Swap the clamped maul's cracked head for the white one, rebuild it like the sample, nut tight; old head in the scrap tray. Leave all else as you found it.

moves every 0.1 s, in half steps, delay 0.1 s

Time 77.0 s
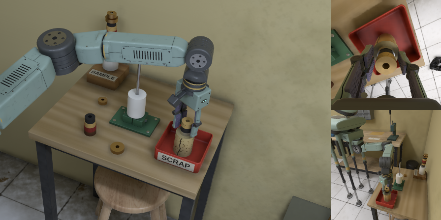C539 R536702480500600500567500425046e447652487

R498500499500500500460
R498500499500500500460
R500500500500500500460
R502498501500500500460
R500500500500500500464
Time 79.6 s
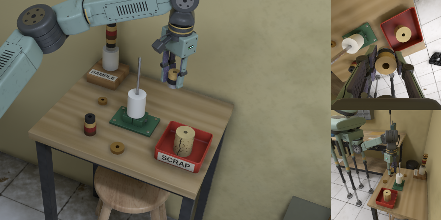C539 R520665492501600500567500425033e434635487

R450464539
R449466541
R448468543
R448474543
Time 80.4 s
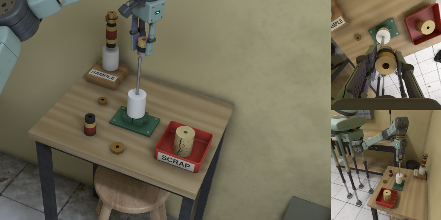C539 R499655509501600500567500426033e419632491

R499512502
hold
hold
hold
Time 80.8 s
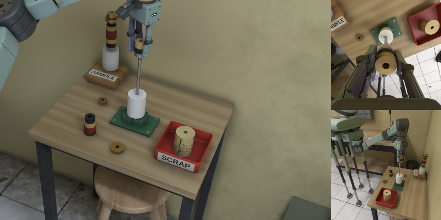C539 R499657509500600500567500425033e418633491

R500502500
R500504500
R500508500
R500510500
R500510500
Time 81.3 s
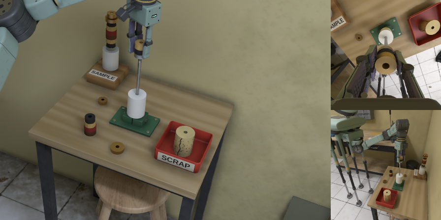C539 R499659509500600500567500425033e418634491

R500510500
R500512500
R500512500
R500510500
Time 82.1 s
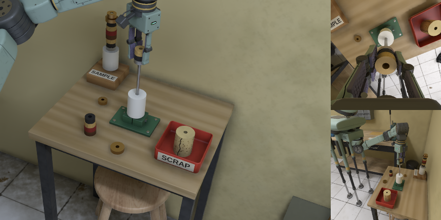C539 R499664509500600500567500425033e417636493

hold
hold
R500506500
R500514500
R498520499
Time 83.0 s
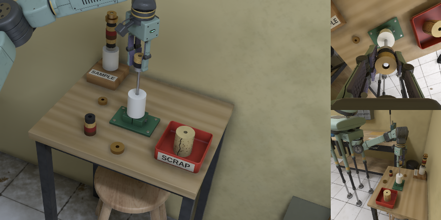C539 R499671509501600501567500425033e413641495

R497536498521500478500
R497534498523500474500
R497536498521500473500
R496538500521500473500
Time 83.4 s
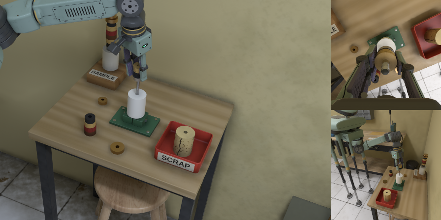C539 R498679508518597517567501426033e399646497

R497538498521500473500
R498538499518500478500
R498538499511502486500
R500532500506502494500
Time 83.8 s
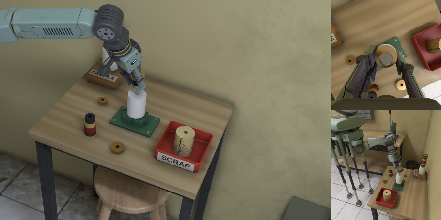C539 R498687507535588531567500426033e388652497

R500526500501500498500
R502516501
hold
hold
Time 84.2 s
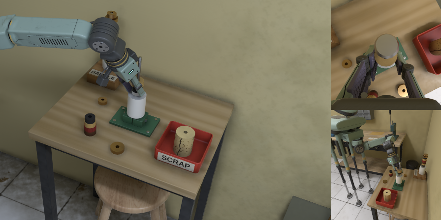C539 R498692507536588532567500425033e387654498

R500500500500500500511
hold
hold
R500500500
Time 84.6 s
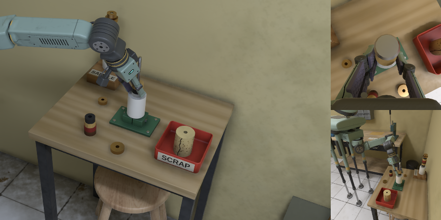C539 R498692507536588532567500425043e387654498

R500498500
R497492498
R493482493
R485464486
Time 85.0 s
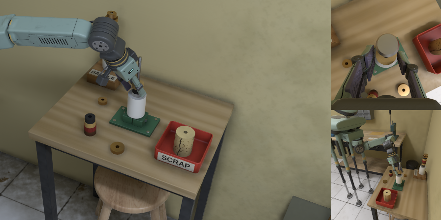C539 R497690507536588532566500425044e386653497

R478452482500500500509
R474456481499500502500
R471470482496500507500
R456494480489500514500
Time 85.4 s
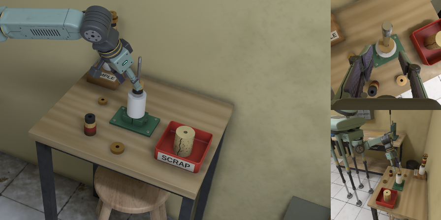C539 R492682503535588531566500425053e384649496

R445518478483500520500
R440538479479500522500
R435550479477500526500
R435554479476500527500
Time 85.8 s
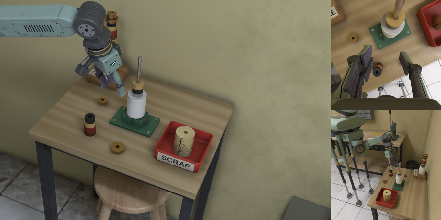C539 R478688498520596517567500425053e379650495

R439556481476500527500
R447556484480500525500
R457550485483500520500
R473538490490500513500
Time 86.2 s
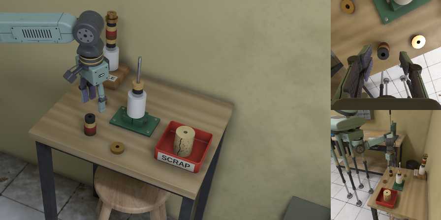C539 R467699494503600502566500425053e376654495

R488526497
R497512501499500502500
hold
hold
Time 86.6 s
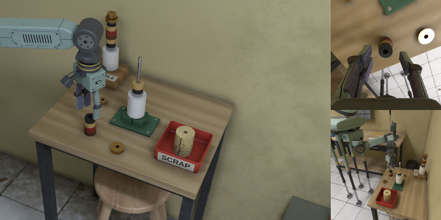C539 R465703493500600500566500425053e376655495

R500510500
R500522500500500500495
R499540502
R499554502
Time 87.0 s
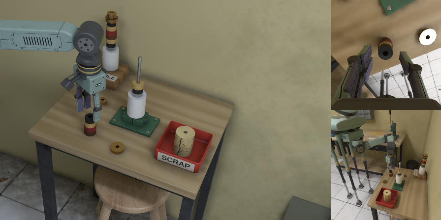C539 R465706494500600500566500425052e376656495

R500562500
R500560500
R500546500
R500528500
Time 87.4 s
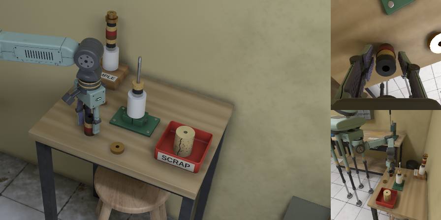C539 R465720494500600500566500425048e375664496

R500512500
R500504500
hold
R500500500500500500460
R500500500500500500460
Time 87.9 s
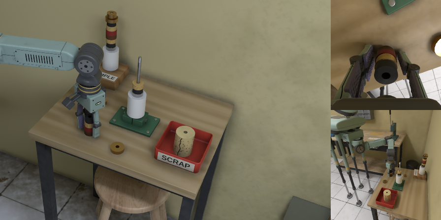C539 R465722494500600500566500425048e375664496

R500500500500500500460
R500500500500500500460
R500500500500500500462
hold
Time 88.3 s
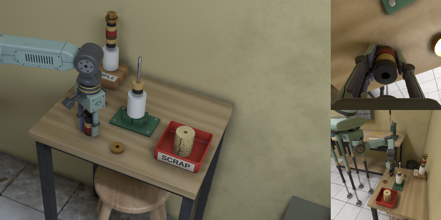C539 R465722494500600500566500425035e375664496

hold
hold
hold
hold
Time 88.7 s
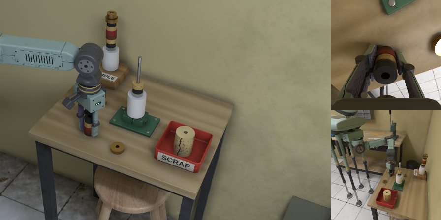C539 R465722494500600500566500425035e375664496

hold
hold
R500488500
R500474500e500494500
R502454501
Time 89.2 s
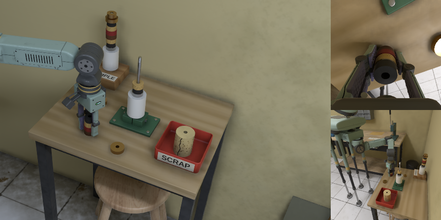C539 R465720494500600500566500425035e375664496

R506436501
R510426504
R513424506
R518424509
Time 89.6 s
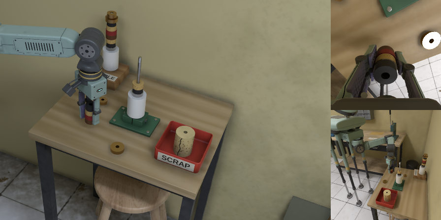C539 R467706494500600500566500425035e378656496

R523424509e526444495
R526428511e525430490
R530426512e531440491
R531428514e536458494
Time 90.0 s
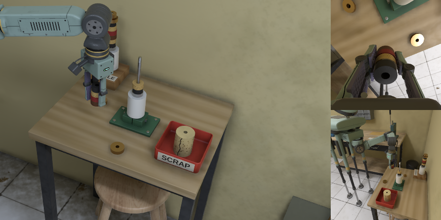C539 R472689497500600500567500425034e384643494

R533434516e540468496
R537432516e545466495
R540434515
R541436518
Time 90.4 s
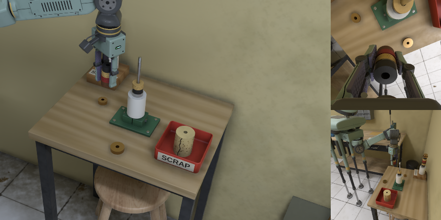C539 R479674500500600500566500425034e394636493

R542438519
R542438519
R545440518
R547448519
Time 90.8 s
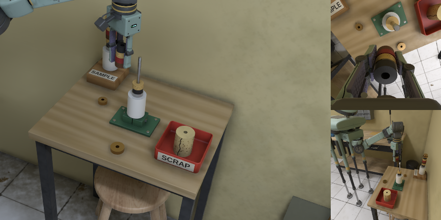C539 R489660504500600499566500425034e407630491

R546458521
R539482517
R528508512
R515522507
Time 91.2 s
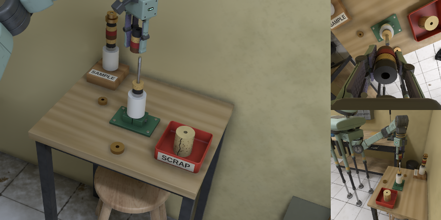C539 R498653508500600500566500425034e418628489

R505524503
R500514500
hold
hold
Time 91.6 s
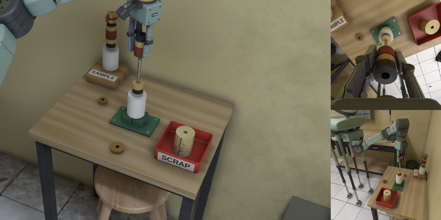C539 R499657509500600500566500425034e417630490

R500500500
hold
R500504500
R500508500
R500512500
R500512500
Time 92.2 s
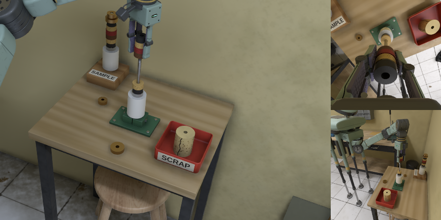C539 R499659509500600500566500425034e417631490

R500510500
R500510500
R500510500
R500510500
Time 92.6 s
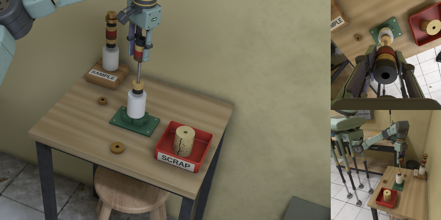C539 R499661509500600500566500425034e416632491

R500510500
R500512500
R500512500
R500510500
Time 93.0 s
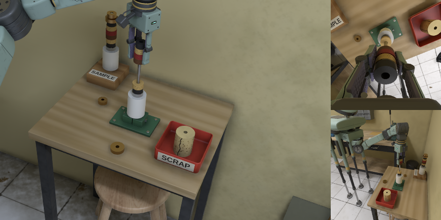C539 R499664509500600500566500425034e416633492

R500510500
R500510500
R500512500
R500510500
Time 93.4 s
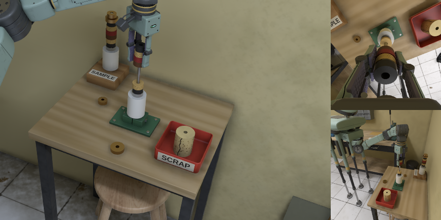C539 R499666509500600500566500425034e415634492

R500510500
R500510500
R500506500
hold
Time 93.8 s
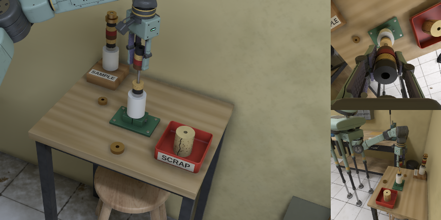C539 R499668509500600500566500425034e415635493

hold
R500506500
R500512500
R500516500
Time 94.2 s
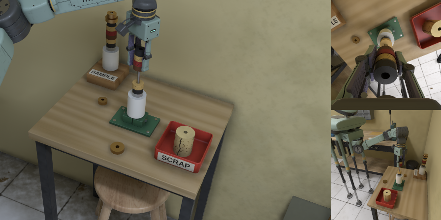C539 R499670509500600500566500425034e414636493

R500520500
R500522500
R500526500
R500530500
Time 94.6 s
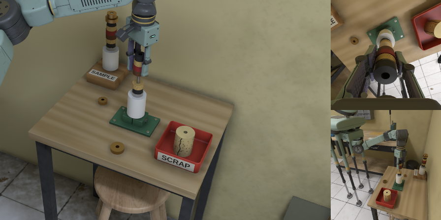C539 R499675509500600500566500425034e413638494

R500532500
R500528500
R500520500
R498514499
